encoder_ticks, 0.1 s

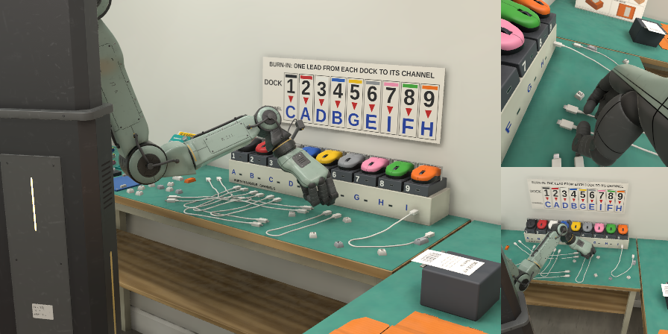R joints 52 12 96 -30 -83 84, 366 -513 38, 31 -19 -93, -66 -75 -6, 6, tips 22 38 128, 24 75 131, 7 52 89, -14 49 80. Torso joints 635. Base. Camera -1298 -672 552, 95 20 -24, 21 -98 0
2641,2190,3139,1710,1105,3000,6,22,38,128,24,75,131,7,52,89,-14,49,80,635,0,0,2048

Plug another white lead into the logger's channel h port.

2641,2194,3124,1711,1113,3003,6,22,38,128,24,74,131,8,52,89,-14,49,80,635,0,0,2048
